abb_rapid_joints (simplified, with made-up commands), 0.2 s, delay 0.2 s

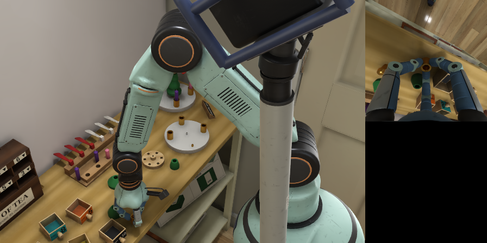R joints -27 32 126 -14 16 -46, 321 177 807, 0 0 -100, 8 100 0, 16, tips 0 -16 146, 14 8 146, -14 8 146. Torso joints 271. Base. Camera -197 725 1815, 41 -63 -65, -83 -55 1
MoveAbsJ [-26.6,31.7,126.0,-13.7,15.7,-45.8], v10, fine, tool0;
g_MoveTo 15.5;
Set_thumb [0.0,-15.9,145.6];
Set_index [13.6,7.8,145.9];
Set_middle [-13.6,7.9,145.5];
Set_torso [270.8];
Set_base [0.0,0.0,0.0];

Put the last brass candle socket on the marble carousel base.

MoveAbsJ [-22.4,25.0,129.0,-9.6,19.1,-46.9], v200, fine, tool0;
g_MoveTo 0.5;
Set_thumb [0.0,-3.2,139.4];
Set_index [-3.4,-1.6,135.9];
Set_middle [3.0,-1.5,135.5];
Set_base [-0.1,0.0,0.0];
